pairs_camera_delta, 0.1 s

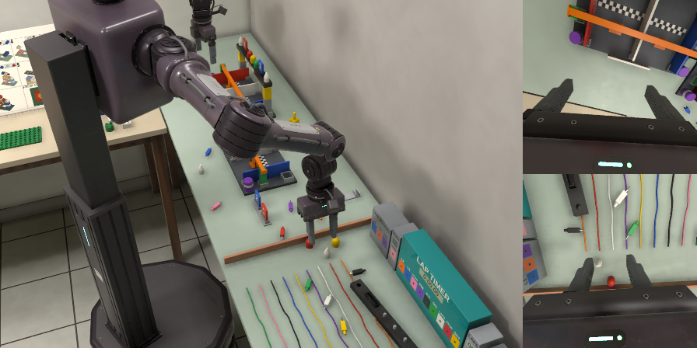R 157 159 1450, 9 86 49, -94 24 -25, 49. L -205 -444 2078, 3 77 64, 51 54 -67, 110. Base. Camera 1963, -3 -77 -64

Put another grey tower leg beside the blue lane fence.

R: position x=+14 y=+33 z=-41 rotation rx=-1.8 ry=+0.3 rz=-0.7 | L: position x=+0 y=+0 z=+0 | base forward=+0 left=+0 turn_left=+0.0
